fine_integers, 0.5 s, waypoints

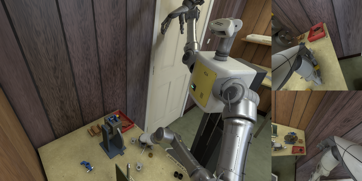R 257 -220 653, 0 0 -100, 100 0 0, 104, tips 9 -10 133, 25 112 135, 7 113 135, -11 113 131. L 434 99 3, -5 -7 -100, -82 57 0, 11, tips 16 -31 122, 18 -69 123, 7 -47 80, -11 -43 71. Base. Camera 589 696 817, -10 -84 -53, -99 10 3
25660,-22029,65329,-22199,-22190,18,10370,876,-997,13307,2490,11225,13492,654,11268,13534,-1139,11308,13135,43359,9864,286,14191,-27160,618,1059,1649,-3120,12219,1802,-6921,12310,715,-4677,7975,-1087,-4329,7142,0,0,0

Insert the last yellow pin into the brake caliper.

25642,-22058,65325,-22214,-22196,4,10370,876,-993,13308,2491,11221,13493,655,11266,13535,-1140,11305,13136,43293,9863,155,14201,-27148,615,323,1765,-3719,12217,1810,-6537,12411,712,-4688,7996,-1086,-4312,7166,42,29,9
